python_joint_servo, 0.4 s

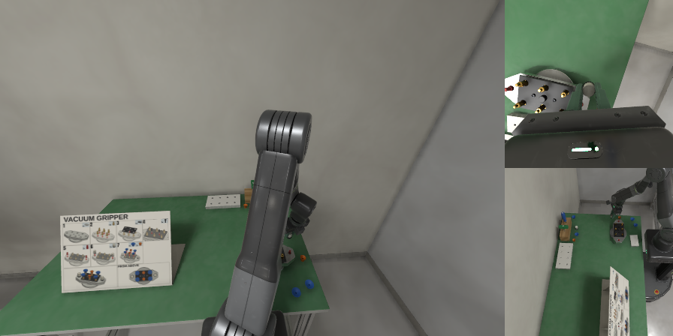R joints 28 37 102 20 32 -63, 441 -225 954, 25 7 -97, 31 -95 1, 22. Torso joints 533. Base. Camera -78 -9 1601, 87 -7 -49, -8 -100 0
arm.servo_j([0.486, 0.638, 1.783, 0.352, 0.558, -1.091])
arm.gripper.move(0.022)
torso.move(0.533)
base.move(0.000, 0.000, 0.000)

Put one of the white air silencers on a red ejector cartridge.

arm.servo_j([0.548, 0.596, 1.915, 0.419, 0.503, -1.254])
arm.gripper.move(0.000)
